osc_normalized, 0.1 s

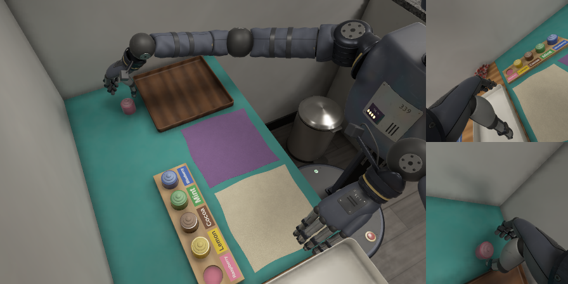R 696 -548 99, 0 1 -100, 74 -67 0, 59, tips 15 10 124, 21 83 125, 4 84 125, -13 84 122, -28 87 110. L 456 142 219, 0 0 -100, -100 0 0, 96, tips 15 12 123, 21 -106 124, 4 -106 125, -13 -107 122, -28 -104 102. Base. Camera 768 231 837, -27 -50 -82, -88 47 0

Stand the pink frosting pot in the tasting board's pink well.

[-0.002, -0.009, -0.033, -0.001, 0.006, -0.006, -0.22, 0.000, 0.000, 0.000, 0.000, 0.000, 0.000, 0.000, 0.000, 0.000, 0.000, 0.000, 0.000, 0.000, 0.000, 0.000, 0.000, 0.000, 0.000, 0.000, 0.000, 0.000, -1.00, 0.000, 0.000, 0.000, 0.000, 0.000, 0.000, 0.000, 0.000, 0.000, 0.000, 0.000, 0.000, 0.000, 0.000, 0.000, 0.000, 0.000, 0.000]
